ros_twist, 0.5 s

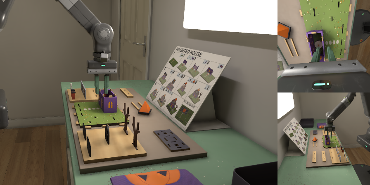R 509 -132 99, 0 1 -100, -99 17 0, 24. Base. Camera 165 -1072 366, 46 85 -26, 88 -47 4

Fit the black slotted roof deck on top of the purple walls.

twist: {linear: {x: 0.035, y: -0.114, z: 0.042}, angular: {x: 0.00, y: 0.00, z: 0.00}}
gripper: {position: 0.058}
cmd_vel: {linear: {x: 0.000, y: 0.000}, angular: {z: 0.000}}
